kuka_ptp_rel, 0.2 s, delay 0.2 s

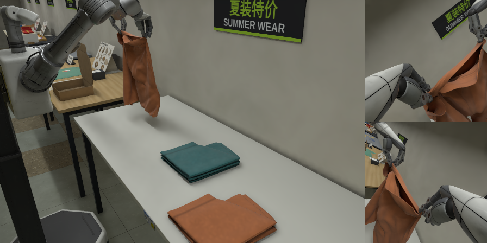R joints 134 71 -111 115 96 -33 42, 648 -113 1355, 21 16 -96, 79 56 26, 0, tips 21 60 129, 31 63 138, 5 46 130, -11 49 129. L joints 76 53 -28 118 62 -99 52, 646 162 1355, 25 -7 -97, -93 25 -26, 0, tips 17 -42 135, 26 -58 137, 6 -56 135, -11 -51 132. Torso joints 767. Base. Camera -158 -1598 1587, 52 75 -40, 81 -58 -4

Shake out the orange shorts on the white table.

; hold
